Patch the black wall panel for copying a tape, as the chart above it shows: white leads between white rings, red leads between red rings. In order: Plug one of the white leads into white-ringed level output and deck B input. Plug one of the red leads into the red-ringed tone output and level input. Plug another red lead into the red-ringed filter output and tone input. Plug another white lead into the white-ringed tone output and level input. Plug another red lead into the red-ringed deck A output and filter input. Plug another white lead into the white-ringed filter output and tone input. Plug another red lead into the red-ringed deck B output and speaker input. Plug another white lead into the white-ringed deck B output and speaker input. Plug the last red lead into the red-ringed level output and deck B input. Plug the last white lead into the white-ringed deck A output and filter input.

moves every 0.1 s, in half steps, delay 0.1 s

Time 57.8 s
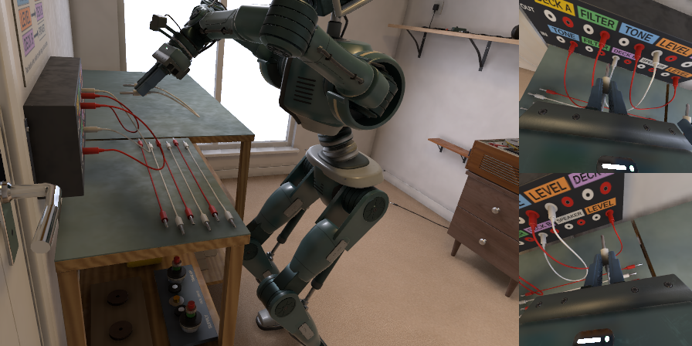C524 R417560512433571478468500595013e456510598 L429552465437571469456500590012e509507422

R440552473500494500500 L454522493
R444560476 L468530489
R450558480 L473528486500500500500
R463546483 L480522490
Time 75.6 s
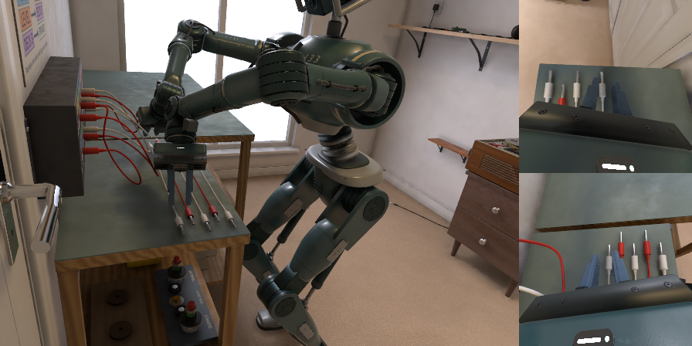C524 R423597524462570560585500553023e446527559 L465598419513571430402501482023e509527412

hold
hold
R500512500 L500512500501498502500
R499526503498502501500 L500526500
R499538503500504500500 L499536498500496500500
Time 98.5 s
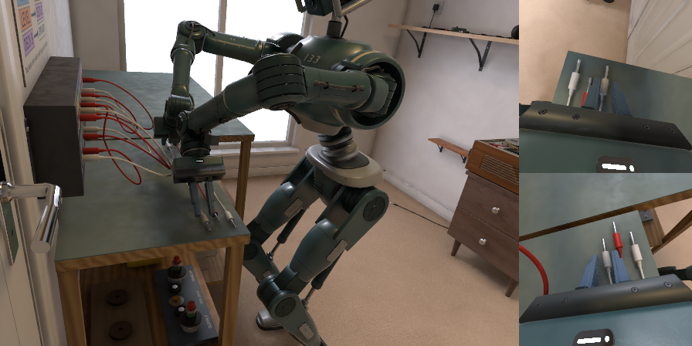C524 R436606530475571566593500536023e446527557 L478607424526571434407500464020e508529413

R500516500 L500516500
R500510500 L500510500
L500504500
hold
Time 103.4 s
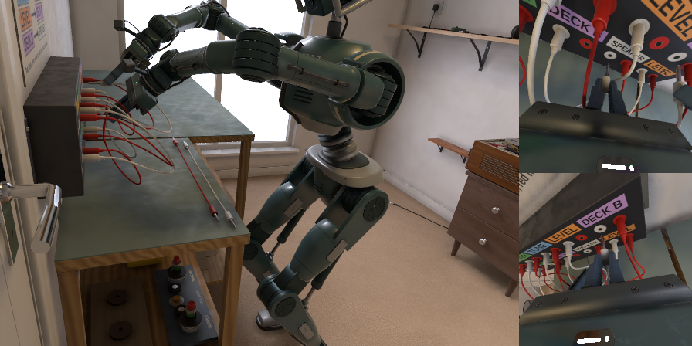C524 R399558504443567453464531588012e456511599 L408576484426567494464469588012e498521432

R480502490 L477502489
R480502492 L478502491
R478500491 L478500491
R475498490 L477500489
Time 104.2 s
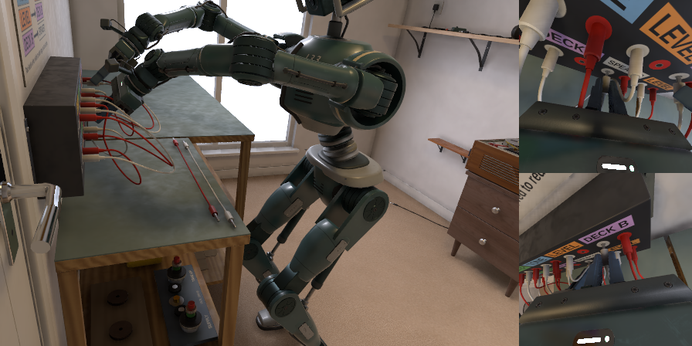C524 R391558501443568453465531588012e453512593 L399576480427568494464469588012e496524435

R467502487 L465502484
R475502490 L473502486
R476500492
hold
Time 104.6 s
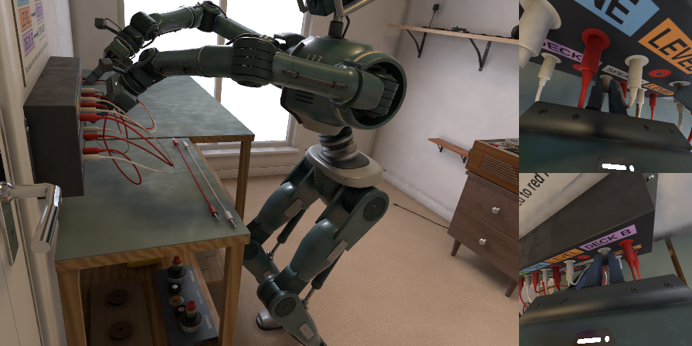C524 R388558499444568454465531588012e452513590 L397576479427568494464469588012e495526437

hold
hold
hold
hold
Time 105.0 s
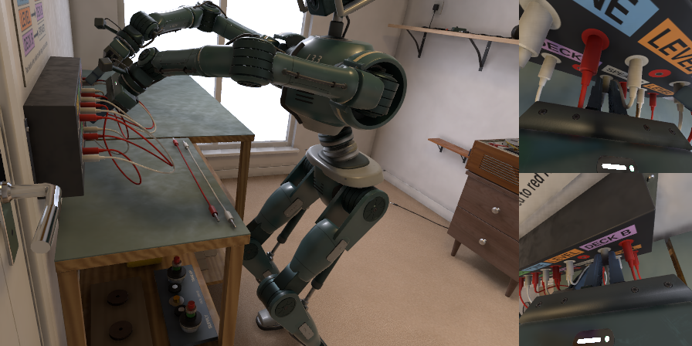C524 R388558499444569454465531588012e452513590 L397576479427568494464470588012e495525437

R487500495 L486500494
R495500498497500504514 L494500496500500504514e505488496
R496500500 L496498497
R500502500
hold
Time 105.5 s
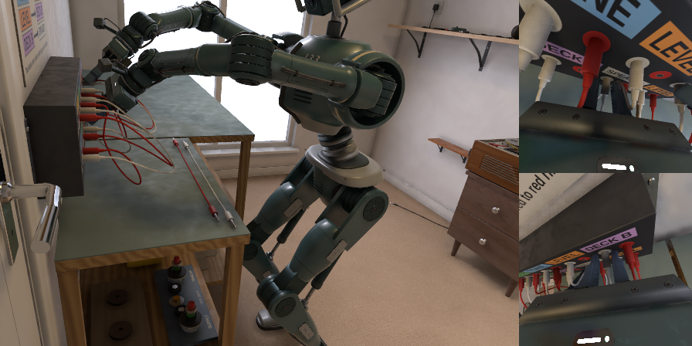C524 R388558499443568453464531588026e452513591 L396576479426567494465469588026e495524436

hold
hold
L502498499
R506494504 L512490501
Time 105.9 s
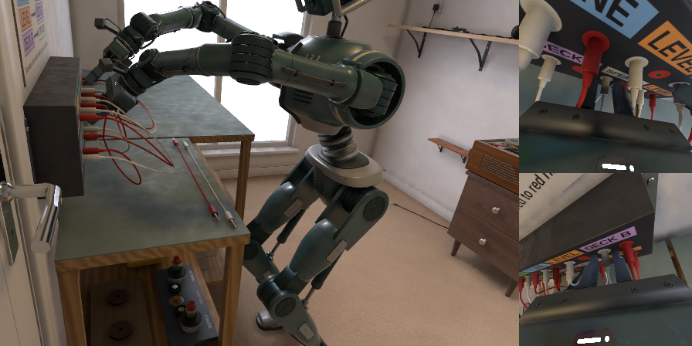C524 R388558499443567453464531588026e453513591 L396576479426567494465469588026e495524436

R515488508 L527478505
R527478518 L549460509
R537470526 L570444511501500497500
R544464530502500499500e525478537 L583434511
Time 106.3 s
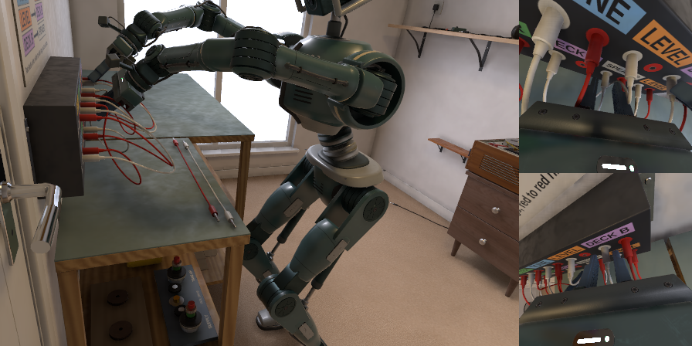C524 R391556501443567453464531588026e454512594 L402572480426567494465469588026e498520433

R546466531504502498494e525480537 L589434510499498498496
R550476534503506496500e525486537 L591446505499494498500
R560490540504510498500 L594460497498488496500
R573512549508520498500 L601484480496478493500
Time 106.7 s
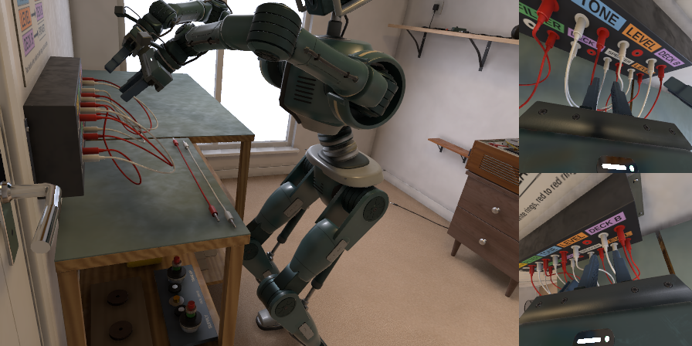C524 R401549508443568455466530589026e459508602 L420559482427567492463470588022e505508426

R587534555510532497500 L606506462495468489500
R595550558513540498500 L610526451492462488500
R598560559514542497500e505480493 L611536444492458488500
R586564558514544497500 L605544438491454486500
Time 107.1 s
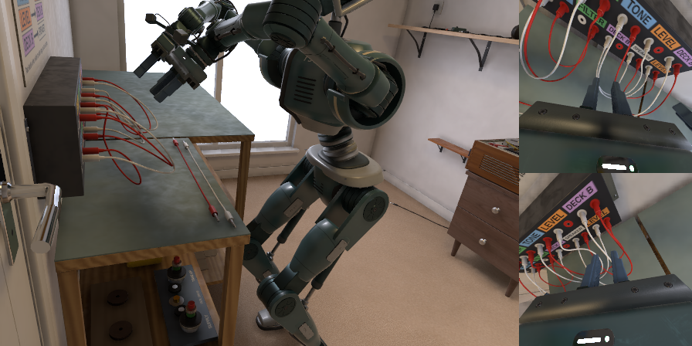C524 R418555519436571471485525596020e463507608 L441558475433571476445475580022e512502422

R572568552514546497500 L597552430491452486500
R552572543516548497500 L586566425489452487500e500506496
R537574535517548498500 L579576419489452487500
R529576533517548498500 L573576418491452486500
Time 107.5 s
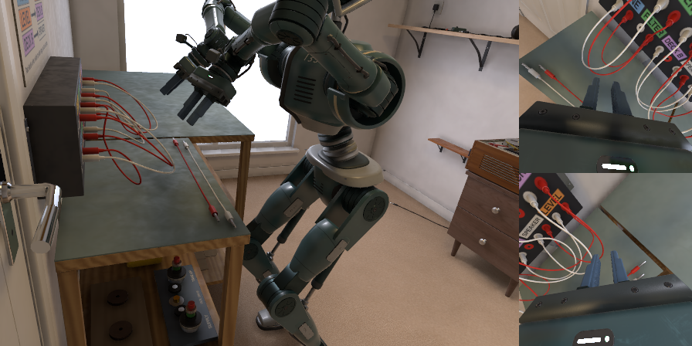C524 R433568530432573500516515597020e460504600 L461568461450573453421484559022e513501421

R527574533514546497500e466514412 L572576420491450486500
R526570530514546497500 L568574425491452486500
R523566529513548498500 L562568432492452488500
R517556521510548497500 L545556447494452492500
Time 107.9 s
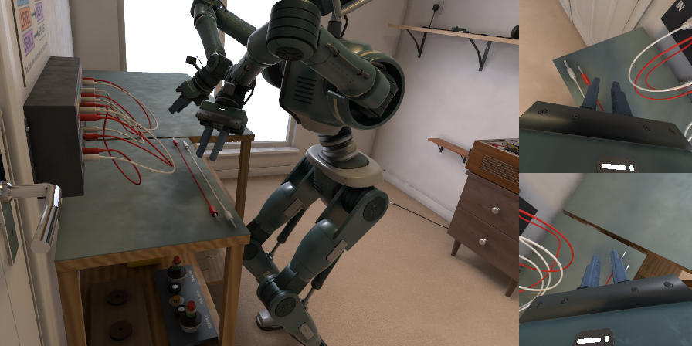C524 R439583536438572530548505588020e453506581 L476584444477572435404495529022e512508417

R509544514505548497500 L527544465495452494500
R499532507502548499500 L511532481498454496500
R493526504502550499500 L501526488500454500500
R494522501500548500500 L496520493500454500500
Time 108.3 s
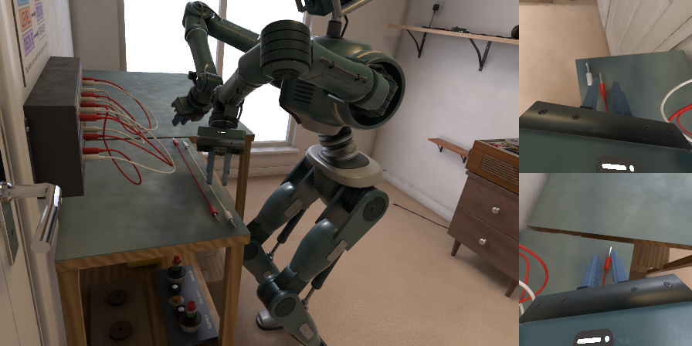C524 R441593540453571553575500566020e449514571 L482594436504571429400500495022e509517416

R494520501500542500500 L496520495500458500500
R496516500500532500500 L496514497500468500500
R497510499499522498500 L497510499500480500500
L498504501500490500500
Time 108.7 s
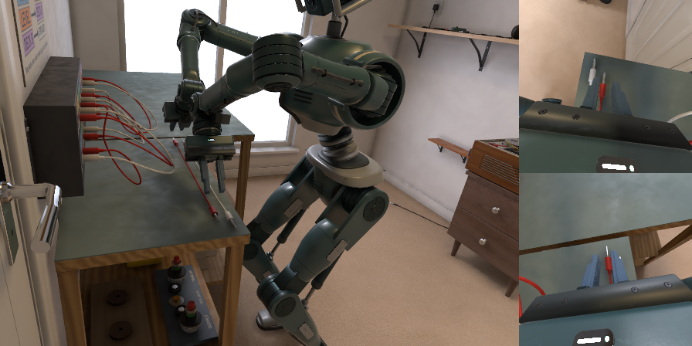C524 R440597540472570565592500540020e447520567 L482598434524570433406500466022e507522417

R500502500500504500500 L500502500
hold
hold
R498512501 L500512500
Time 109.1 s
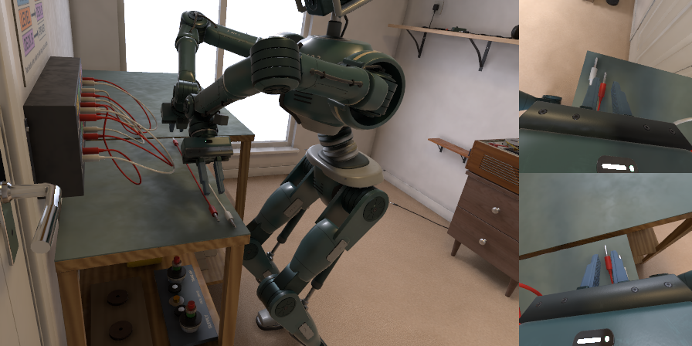C524 R440597540476571567594500535020e447521567 L482598434527570434408500461022e506523417

R498524501 L500524500
R499536498 L499536498
R499538498498498501500 L499540498
R500536500 L500536500
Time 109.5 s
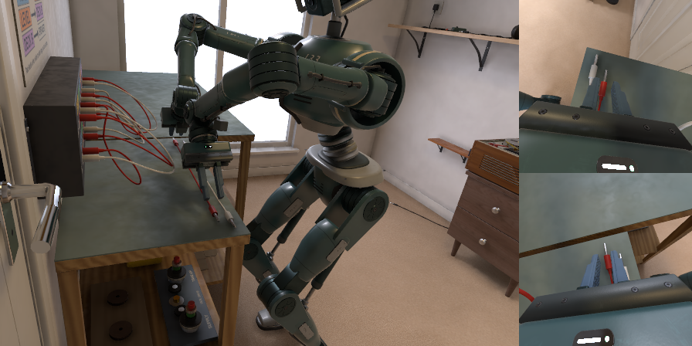C524 R439602540476571566594500535020e446523566 L482603434527570434408500462022e505526418

R500528500 L501528502
R502522499 L500520500
R500516500 L500516500
R500510500 L500510500
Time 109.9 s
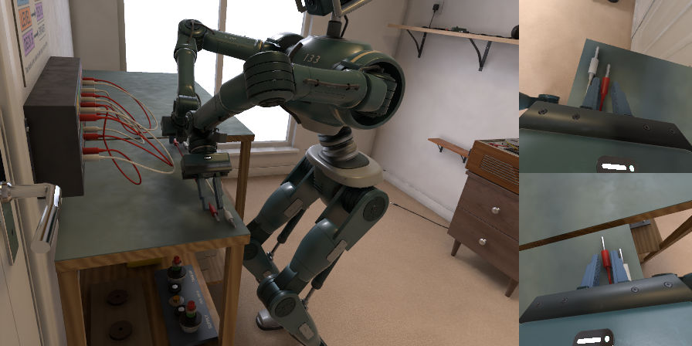C524 R439608540475571566593500536020e446527565 L482609434527570434408500462022e504529418

hold
hold
R500502500500500500480 L500504500503500501477
hold
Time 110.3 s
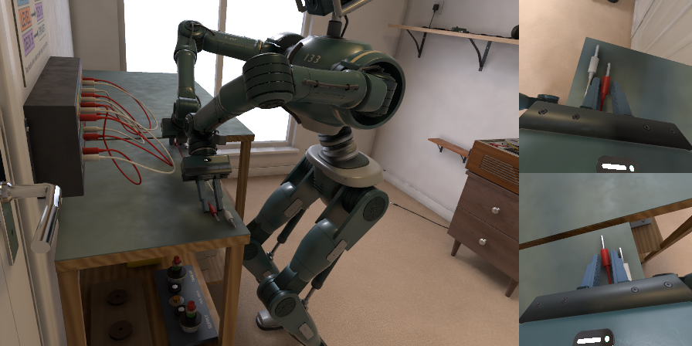C524 R439609540475571566593500536020e446528564 L482610434527570434408500462022e504530419

hold
L497504499500500500500
hold
hold
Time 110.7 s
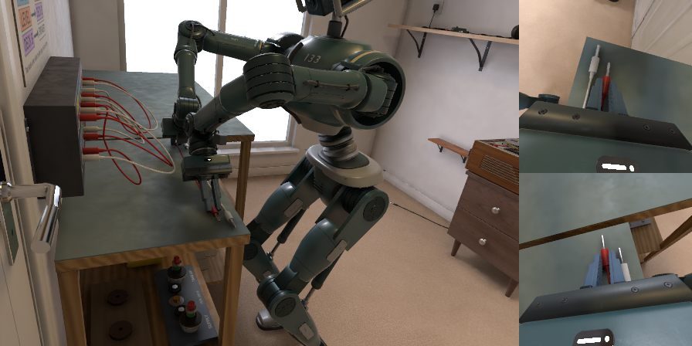C524 R440609540475571566593500536013e446528564 L482610435527570434408500462012e504530418

hold
hold
R497494499e502490499 L497496499
R497486499e503484501 L496486497501502502500e504482498
R497472499500492500500 L498472496500508500500
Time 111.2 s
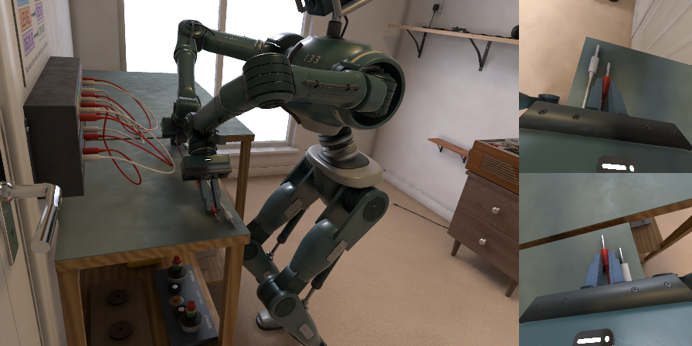C524 R439608540475571566593500536013e446527564 L481609434527571435408500462012e504530418

R496464500500482500500 L499464498500516500500
R495462498500468500500 L493462499500528500500
R492462493500458500500 L489462501500538500500
R493456486501452502500 L487456506500546500500
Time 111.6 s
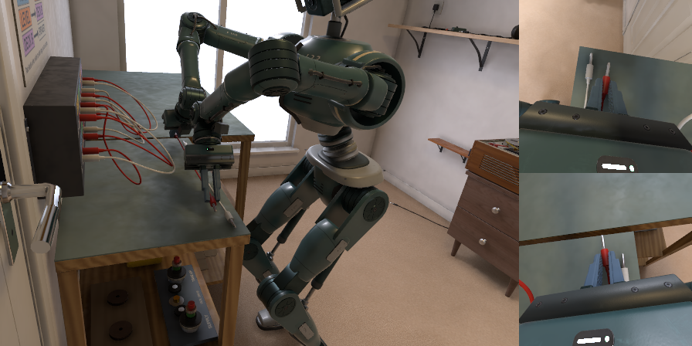C524 R438601539464571560586500551013e447522566 L480602434516571431403500476012e506524418

R495448480501450502500 L484450512500550500500
R498442474500448500500 L478442519500552500500
R500438469500448500500 L474438528501552502500
R498434463496448502500 L468434540503552505500
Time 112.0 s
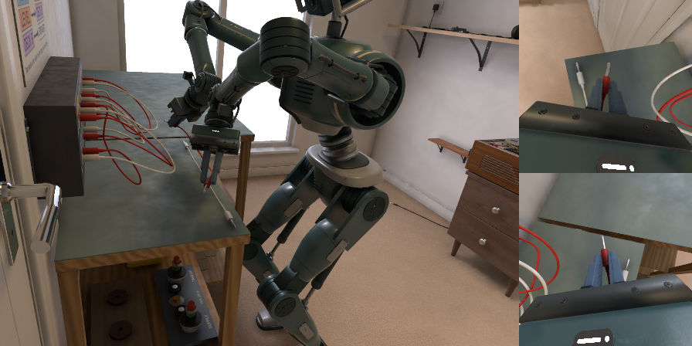C524 R437590535445571543562501578013e449513570 L477591437491571430401500513012e509515417

R494430461492450502500 L460430551505550506500
R493428459485450501500 L451428564507550510500
R492428457483450502500e531466572 L445426574511550513500
R489428454483450502500 L442428577511550514500
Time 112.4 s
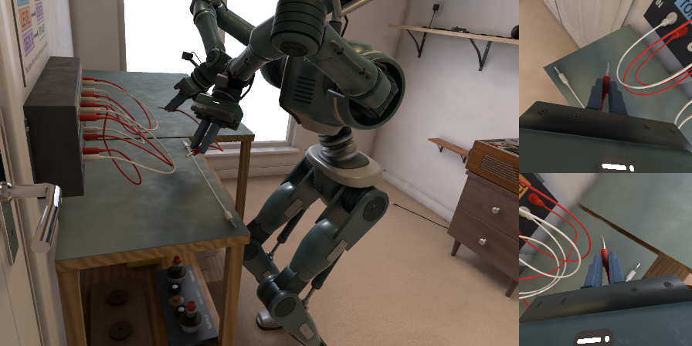C524 R437576526433573515530508595013e454504580 L468576449463572442412493547012e514505417

R482430449483452502500 L437432575511548514500e517472503
R463434442483452502500 L424444568511548514500
R444436436483454502500 L413456563511546513500
R421442429483456502500 L402472550512544512500
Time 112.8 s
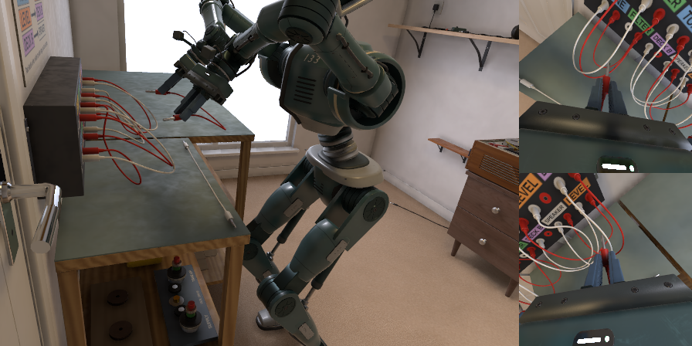C524 R431561515432572482495519598013e459501595 L454563464439571465435480573012e517500418

R409450427485458501500e495518512 L394486543512542512500
R412464434487464502500e488516495 L397502530510536511500
R425478443489472501500e485514483 L404516522506528508500
R446502457494484501500 L416536510504516505500
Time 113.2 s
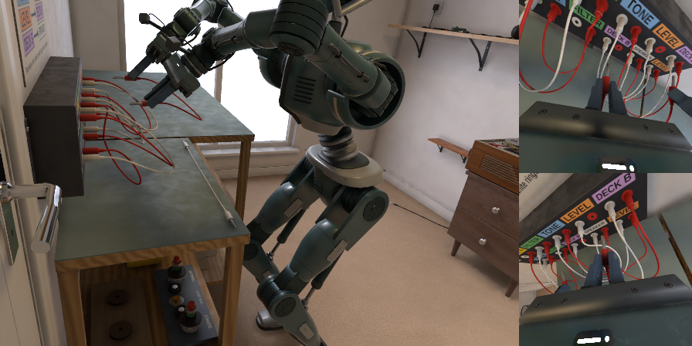C524 R414552501441568458469529590013e459505598 L433561472428568489459471586012e514505417

R461520470496494500500 L425550501504508503500
R471528476 L435558494501502502500
R477528480500500500500 L441558493
R484524486 L455546495
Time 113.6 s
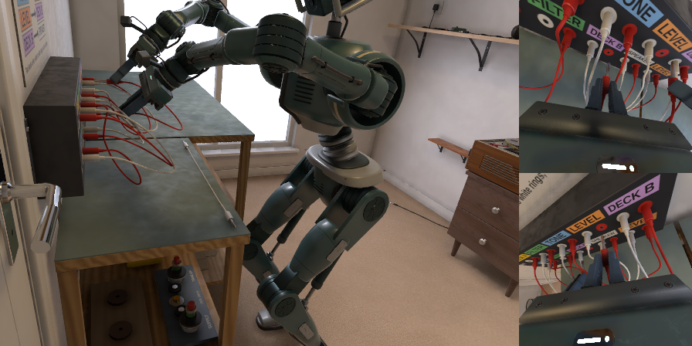C524 R406555495443567453464531588013e455508593 L418570473426567494465469588012e507514420

R488516490 L471532494
L487518495
hold
R500500500 L500502500
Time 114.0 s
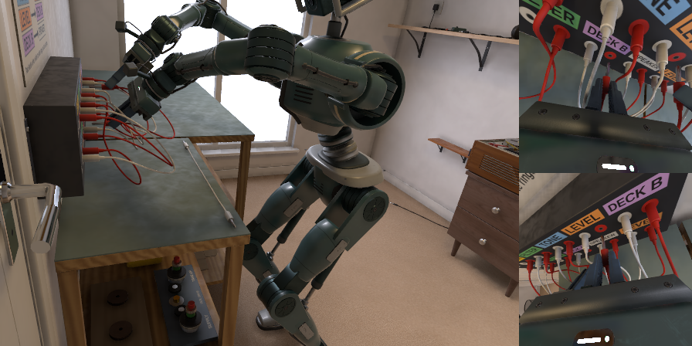C524 R403558493443567453464531588013e454509590 L412576472426567494464469588012e503519423

hold
hold
hold
hold
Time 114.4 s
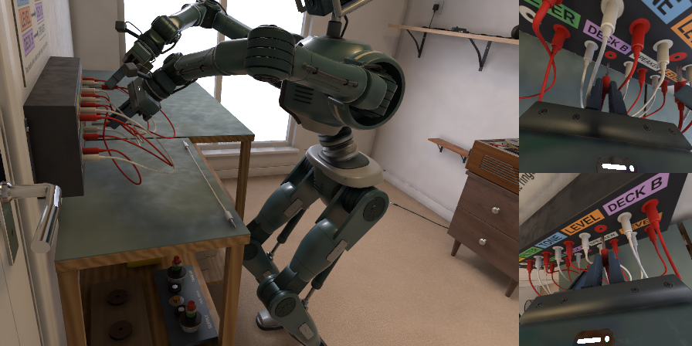C524 R403558493443567453464531588013e454509590 L412576472426567494464469588012e503519423

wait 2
R491502495 L489500496
R480502492 L481502494
R478502491 L476502492
R479500493 L478502491
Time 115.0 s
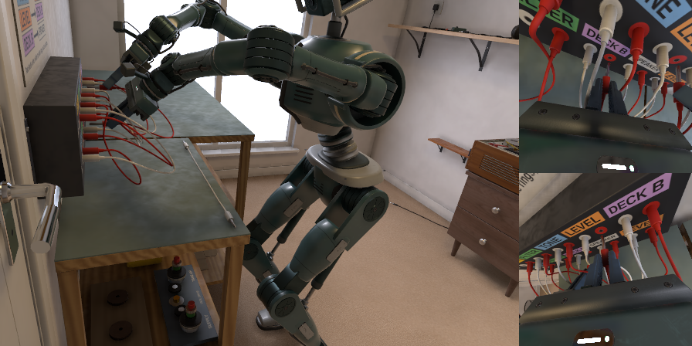C524 R402558492443567453464531588013e453510589 L410576472426567494464469588012e503519424

R479500493 L478500491
R477500489 L478500491
R471500490 L474500488
R470500488 L472500487
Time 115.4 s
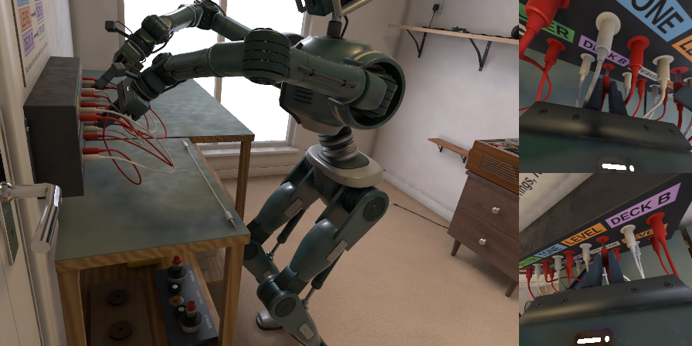C524 R397558490443567453464531588013e452511586 L406576470426567494464469588012e502521425

R467500487 L466500485
R467502487 L466500485
R467502487 L463500483
R473502491 L466500485
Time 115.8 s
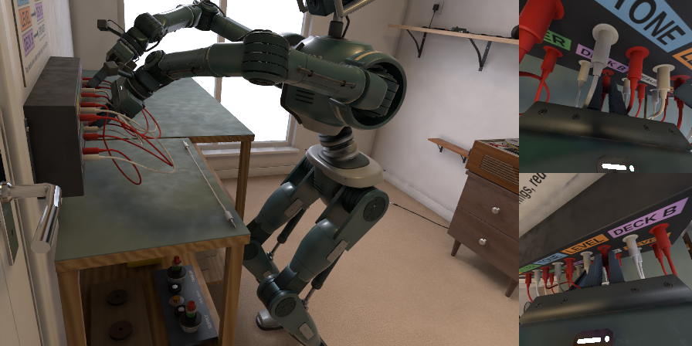C524 R393558489443568454464531588012e451512583 L403576469428569494464469588012e500522427

R476502492
Re500496491 L478500491
R476502492497500504500
hold
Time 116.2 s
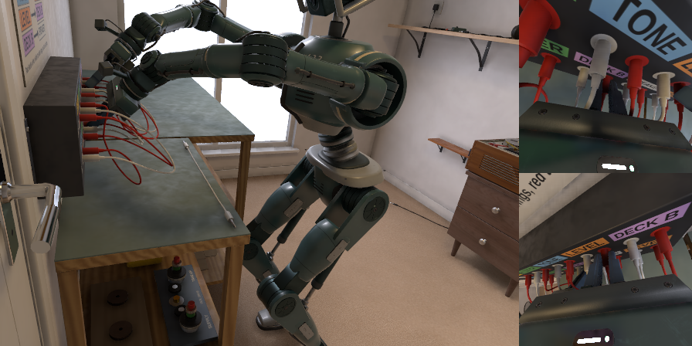C524 R393558488444569454464531588012e451511582 L401576468427569494464469588012e500523427

R478500491 L480500492
R487500495 L487498495e501492502
R495498498497500504514 L495498498500500504514e502490499
R496498497 L497498499
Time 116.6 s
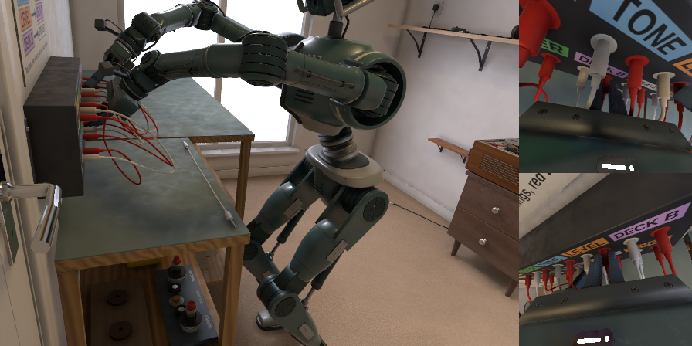C524 R393558488444569454464531588012e451511582 L401576468427568494464469588012e500522427

hold
R503500501
hold
hold
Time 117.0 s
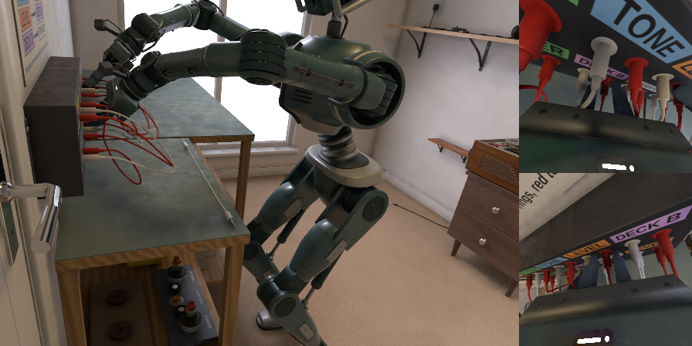C524 R392558488443567453464531588026e451511582 L401576468426567494464469588026e500521427

L501498502
R507494505 L512490503
R514488511 L528478507
R527478518 L551460509
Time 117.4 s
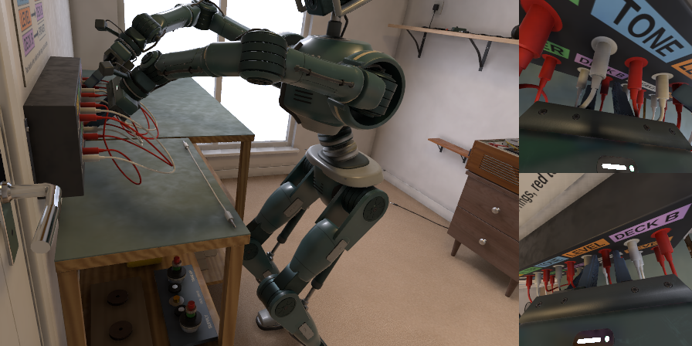C524 R393558488443567453464531588026e451510583 L401575468426567494464469588026e501521426

R536470525 L570444511499500498500
R543464528502500499500 L583434511
R546466531 L588434511
R551476537503504496500 L591444505500494496500
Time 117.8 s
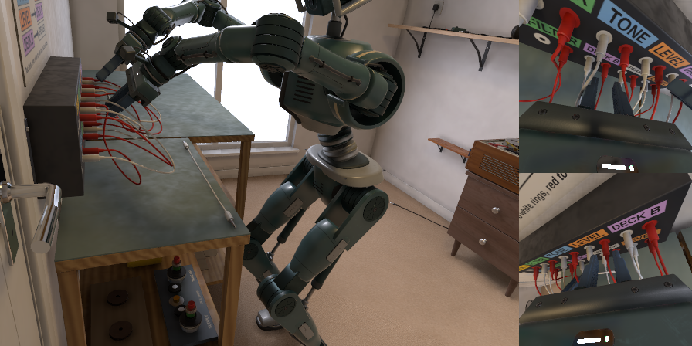C524 R400552493443567453464531588026e454508590 L415565470427568494465469588026e507512421

R559488543505510496500 L593460495499488494500
R573512549508522498500e522478527 L597484480496478493500e540458485
R585534556511532499500e520476515 L603506465494468492500
R595552563513538498500e514476502 L609522454490460489500
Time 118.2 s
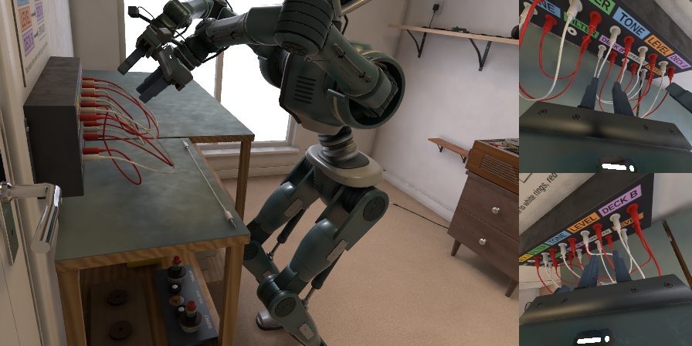C524 R412550502441570460471529591026e458504597 L434556469429569488457471585026e517503415

R597560566514542497500e506478486 L611532448491456486500
R587564564514546497500e498478463 L606544444491454486500
R575568559514546497500e488482444 L601554438489454487500
R561572553514548497500 L594564432489452487500
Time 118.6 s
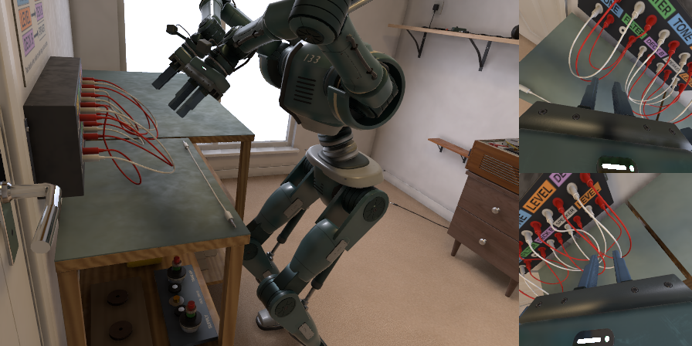C524 R432561515433573484499520598026e460500595 L456562459441573464432480570026e521499414

R550576549517548498500 L589572432489452487500
R542576546517548498500 L587578431491452486500
R542574544516548497500 L587576431489450487500
R540570541514548497500 L583572433489450487500
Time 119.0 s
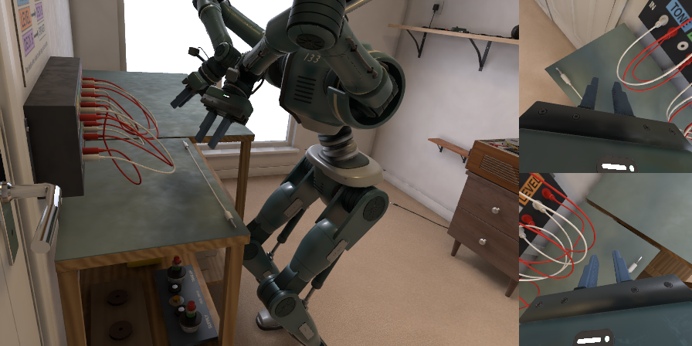C524 R443576526433573515532510594026e455500578 L475576445463573443411490545026e520502413

R536566538513548498500 L574568442492452488500
R526556530510548497500e484538445 L553556454494454492500
R512544521505548497500 L533544468496454495500
R501534511502548499500 L514532482498454496500e481526507
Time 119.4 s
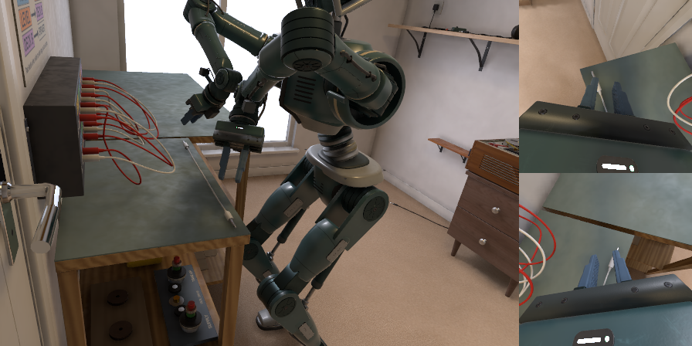C524 R450589533445571543563501578026e451508564 L490590433490571431401499513026e517511410

R495526504502548499500 L502526490499454498500
R494522501500548500500 L496522495500456500500
R493520499500544500500 L496520495500458500500
R496514500500534500500 L496514497502468499500
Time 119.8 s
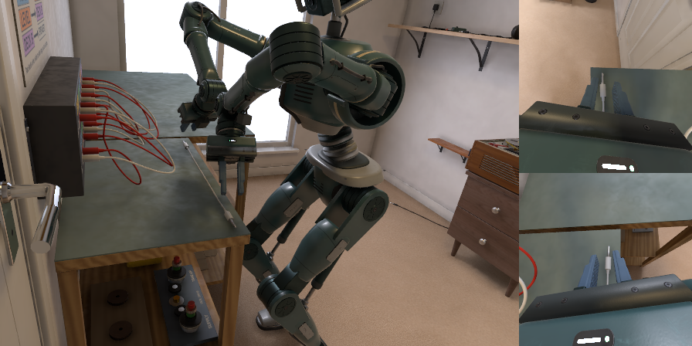C524 R449595535463571561586500552026e449515560 L491596430514571431402500480026e513517411

R497510499500522500500 L497510499500480500500
L499504498500490500500
hold
hold
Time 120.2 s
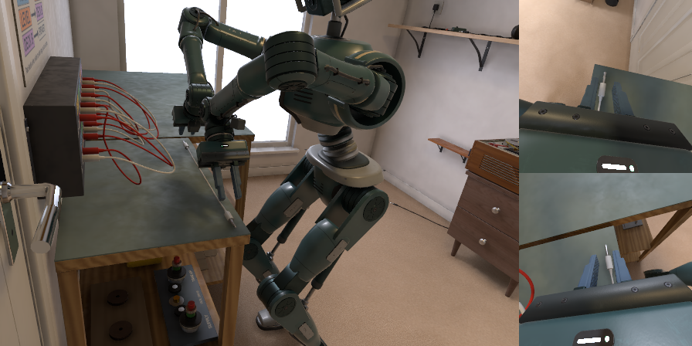C524 R449597535475571566593500536026e448518559 L491598430526571434407500463026e512520412

hold
R498512501 L500512500
R499526503499502498500 L500526500
R501536502 L500538500
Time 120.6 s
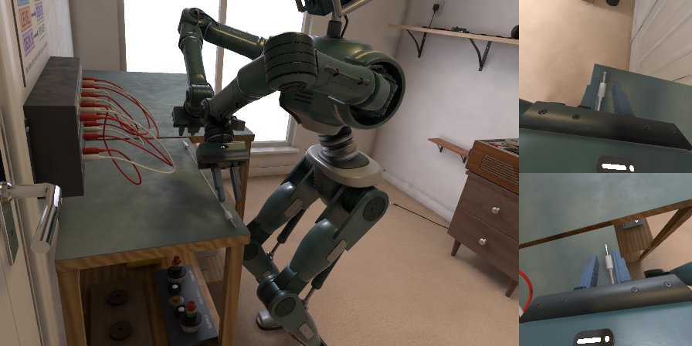C524 R449599535475571566593500536026e448518559 L491600429526571434407500463026e512520411

R501538502 L500540500
R501536502 L502536499
R500530500 L500528500
R500522500 L500522500
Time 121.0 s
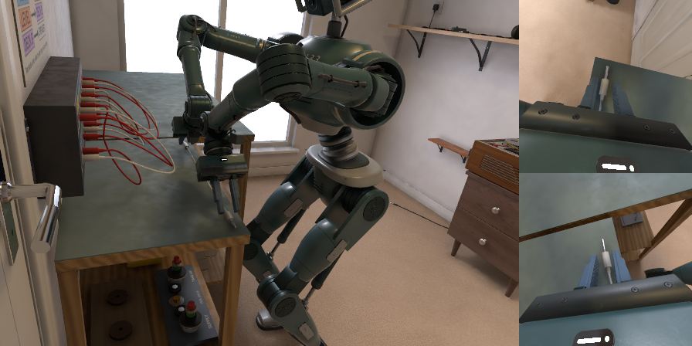C524 R449606535476571566594500535026e447523557 L491607429526571434407500463026e510525412

R500516500 L500516500
R500510500 L500510500
hold
hold
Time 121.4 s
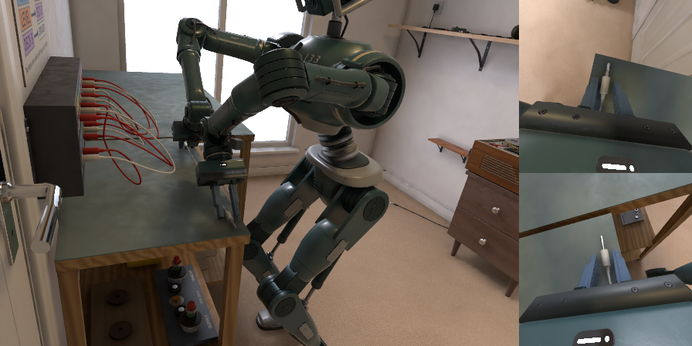C524 R449609535475571566594500535026e447526556 L491610429526571434407500463026e509527413

R500502500500500500474 L500504500500500500474
hold
hold
hold
